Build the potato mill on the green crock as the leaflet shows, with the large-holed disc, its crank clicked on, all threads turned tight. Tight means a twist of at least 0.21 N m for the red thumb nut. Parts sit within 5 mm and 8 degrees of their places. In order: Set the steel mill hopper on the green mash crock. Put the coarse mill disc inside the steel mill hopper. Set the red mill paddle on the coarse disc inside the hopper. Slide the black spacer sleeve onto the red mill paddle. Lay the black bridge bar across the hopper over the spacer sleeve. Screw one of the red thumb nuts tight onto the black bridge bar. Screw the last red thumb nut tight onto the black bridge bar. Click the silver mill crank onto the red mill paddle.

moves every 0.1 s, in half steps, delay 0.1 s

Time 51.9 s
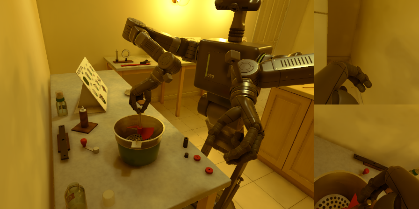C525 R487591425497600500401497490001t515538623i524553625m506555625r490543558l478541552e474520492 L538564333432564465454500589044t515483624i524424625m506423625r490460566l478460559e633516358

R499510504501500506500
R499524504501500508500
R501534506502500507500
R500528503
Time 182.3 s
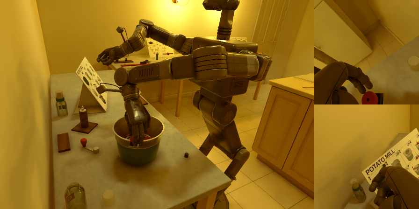C525 R428564499443564448433500574028t516517606i516576607m506544574r490540566l478539560e482522580 L485604396500600500443500582039t514480624i524427626m506427625r490459565l478461559e540532391

L504498498500378500500
L504500498500378500500
L504500498500378500500
L504498498500378500500
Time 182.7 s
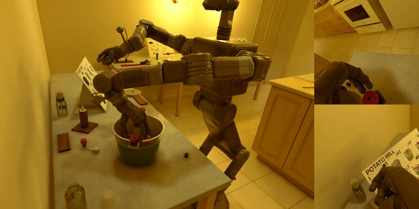C525 R428564499443564448433500574028t516517606i516576607m506544574r490540566l478539560e482522580 L485604396500600500401500513038t514480624i524427626m506427625r490459566l479461560e534540398

L506498499500378500500e522518471
L507498498499378502500
L505498496499376502500
L504498498502378501500
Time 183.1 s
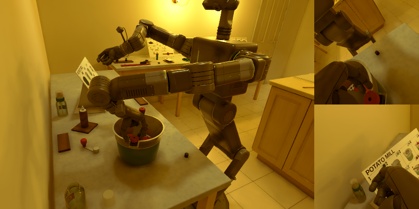C525 R428564499443564448433500574028t516517606i516576607m506544574r490540566l478539560e482522581 L485604396500600500424500435038t514480624i524427626m506427625r490459566l479461560e537544393

L503498500502378501500t501498500i500504499m500502500
L504496501502376501500t501495500i500507499m500505500
L504496501500382503500i500506500
L504496501500418503500t500496500i500504500m500505500
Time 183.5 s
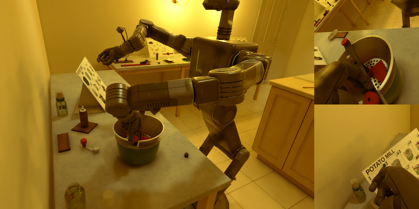C525 R428564498443564448433500574028t516517606i516576607m506544574r490540566l478539560e482522581 L485604396501600500496500400034t515478624i524430625m506429625r490459566l479461560e555543376

Lt500496500i500504500m500505500
Lt500496500i500505500m500505500
L500498503499506502500t500496500i500505500m500505500
L502500501500542500500t500497499i499501499m500501499
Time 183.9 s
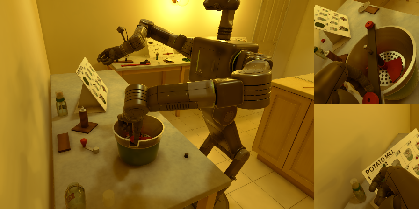C525 R429563498443564448433500574028t516517606i516576607m506544574r490540566l478539560e482522581 L485604396500600500532500405024t515474625i524435625m506434625r490459566l479461560e565542370

L503500500500586500500t500488497i499504498m500504498r500500498l500500498
L500500500500616500500t501481494i498508497m500508496r500500497l500500497
L500498500499624502500t501479493i498510497m500510496
L502498501499624502500t500480494i498511497r500500497l501500497
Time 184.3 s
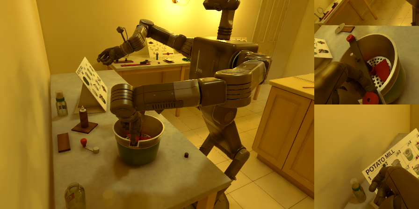C525 R429564498443564448433500574028t516517606i516576607m506544574r490540566l478539560e482522580 L485604396500600500486500401022t516472624i524436625m506435625r490459564l479461558e553544378

L503498502498626499500r500500497
L503498502498624499500l501499498
L503498502498624499500i499510497r500500497l500500498e451480566
L503498500497624500500
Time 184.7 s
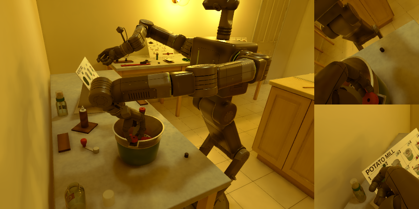C525 R428564499443564448433500574028t516517606i516576607m506544574r490540566l478539560e482522581 L485604396499600501418500443021t516472624i524437625m507436625r490460561l479461555e537545394

L503498500497626500500r500499497l500500498
L503498500498624499500
L503498500500626500500
L503498500500626500500r499499499l500499499
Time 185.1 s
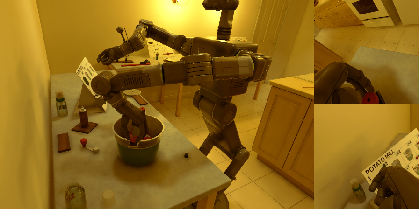C525 R428564499443564448433500574028t516517606i516576607m506544574r490540566l478539560e482522581 L485604396500600500402500522021t516472624i524437625m507436625r491459558l479461553e534538398

L503498500500626500500
L502498501499624502500
L502498501499624502500t499480493r500499499l500499499e549452457
L503498500500624500500
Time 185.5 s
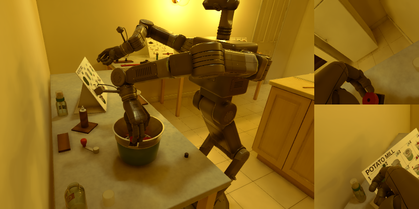C525 R428564499443564448433500574028t516517606i516576607m506544574r490540566l478539560e482522581 L485604396500600500451500587021t516472624i524437625m507436625r490458557l479460552e541529391

L503498500500622500500
L503498500500622500500
L503498500500622500500
L504498501500622500500e586494445
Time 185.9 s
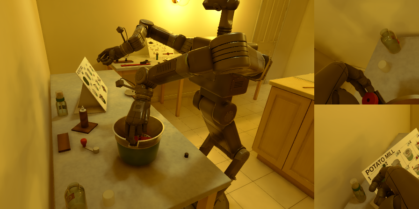C525 R428564499443564448433500574028t516517606i516576607m506544574r490540566l478539560e482522581 L484604396500600500532500595021t515472624i524437625m507435625r490457556l478459551e553523381

L504498501502618501500e593514442
L504498501502608501500
L503498500502598501500t502481494m499511496
L503498500500584500500
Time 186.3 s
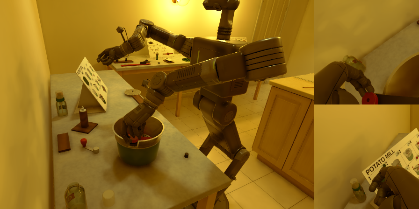C525 R428564498443564448433500574028t516517606i516576607m506544574r490540566l478539560e482522581 L485604396500600500590500544021t514471624i524437625m507435625r490457556l478459551e570524370

L501498498500554500500
hold
hold
hold
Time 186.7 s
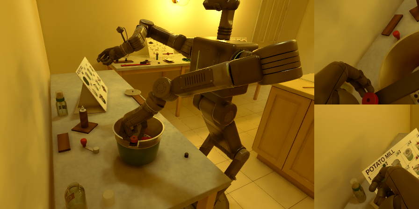C525 R429564498443564448433500574028t516517606i516576607m506544574r490540566l478539560e482522581 L485604396500600500600500505021t515472624i524437625m506436625r490457556l478459551e576524368

hold
hold
Lt500490498i499505499m500505499e502510497
L502498501500494500500t499500500i500501500m500501500e505518494
L502498501500464500500t500501500i500499500m500499500e499538492
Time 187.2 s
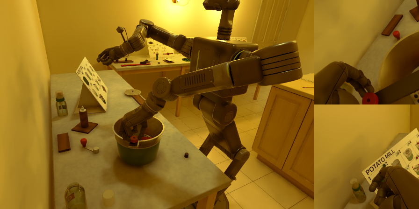C525 R428564499443564448433500574028t516517606i516576607m506544574r490540566l478539560e482522580 L485604396500600500600500506022t515473624i524437625m506436625r490457556l478459551e576525368

L502498501500430500500t500501500i500498500m500498500e478544499
L503498500500402500500t501501500i500497500m500498500
L502498501500386500500t501502500i500497500m500498500
L500498500499380502500t500506500i500492500m500494500r500500503l500500502
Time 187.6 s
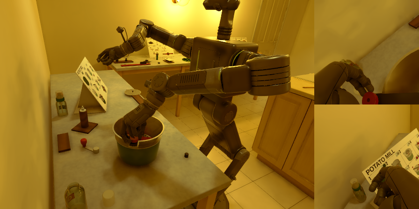C525 R429563498443564448433500574028t516517606i516576607m506544574r490540566l478539560e482522580 L485604396500600500586499551027t515475624i524434625m506433625r490457556l478459551e572532368

L500498500499376502500r500501504l500501503
L501498498500376500500t500503500i499495500r500502507l501502506
L503498500501376498500
L504498501500376497500r500499503l500500503e420504567
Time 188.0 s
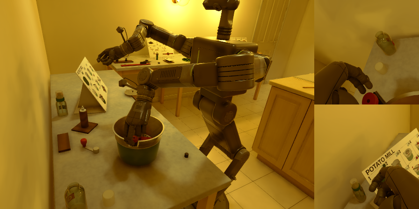C525 R428564499443564448433500574028t516517606i516576607m506544574r490540566l478539560e482522580 L484604396499600500530500595038t515480624i524427625m506427626r490459561l478460554e555533376

L504500501500376497500r500500502l500500502e424486575
L503496500498376499500r500500502l500500502e433476577
L503496500500378500500e445492567
L503496500500376500500r500501501
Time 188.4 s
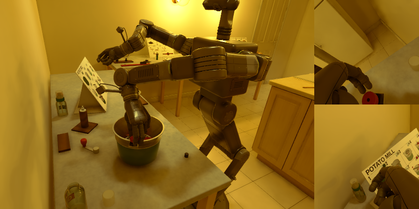C525 R428564499443564448433500574028t516517606i516576607m506544574r490540566l478539560e482522580 L485604396500600500441500580038t515480624i523426625m506427626r490459565l478461559e541532390

L503498500500378500500r500501501
L504500498500376500500
L504498498502380501500
L504498498502378501500
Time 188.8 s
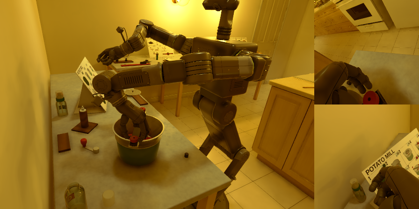C525 R428564499443564448433500574028t516517606i516576607m506544574r490540566l478539560e482522580 L485604396500600500400500510038t515480624i523426625m506427626r490460566l478461559e534538398

L504498498500378500500
L505500496500376500500
L504498498500380500500
L504498498500378500500
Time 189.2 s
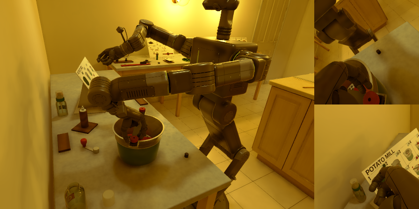C525 R428564499443564448433500574028t516517606i516576607m506544574r490540566l478539560e482522581 L485604396500600500426500433038t515480624i523426625m506427626r490460566l478461559e536544394

L506498499500378500500
L506498499499378502500t500495500i500505500m500506500
L504496501499378502500
L503494502500402503500i500505500m500506500
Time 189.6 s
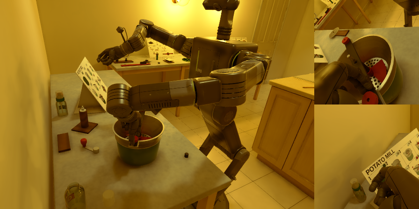C525 R429564498443564448433500574028t516517606i516576607m506544574r490540566l478539560e482522581 L485604396501600499499499400033t515477624i523429625m506430626r490460566l478461559e553544377

L503496502500446503500t500496500i500505500m500506500
Li500505500m500506499
Lt500496500i500505500m500501499
L500500500500526500500t500501500i500505500
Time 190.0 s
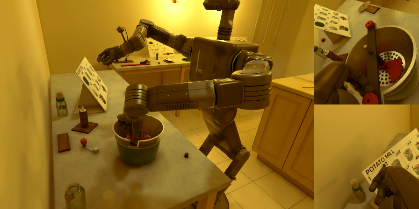C525 R429563499443564448433500574028t516517606i516576607m506544574r490540566l478539560e482522581 L485604396500600500532500405024t515474624i523435625m506434626r490460566l478461559e565542370

L501500498500570500500t500496499i500501500m500503499
L501500498500606500500t500489497i499505498m500508497r500499498l501500499
L502498501500620500500t501481495i499509497m500511497r500500497l501500497
L502498501500624500500t501479494i498511496m499511496r500500497
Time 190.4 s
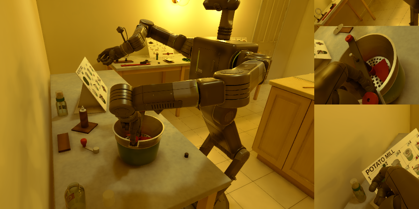C525 R429564498443564448433500574028t516517606i516576607m506544574r490540566l478539560e482522580 L485604396500600500485500401022t516472624i524436625m506435625r490460565l479461559e555544376

L502498501500626500500t500480494m499511496r500500497l500500497
L504498501498624499500r500500497
L503498502497624500500r500500497l500499498e446484569
L502496501497624500500i499510497r500500497l501499498
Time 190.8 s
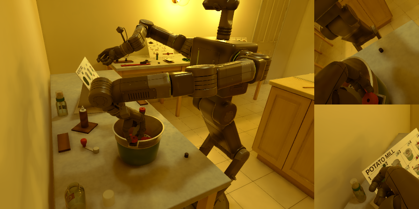C525 R428564499443564448433500574028t516517606i516576607m506544574r490540566l478539560e482522581 L485604396500600500417500445020t517472624i523437625m506436625r490460561l479460555e538545393

L502496501498624499500
L502498501498626499500t499480493r500499497l500499498
L502498501500626500500e510452490
L503498500500626500500
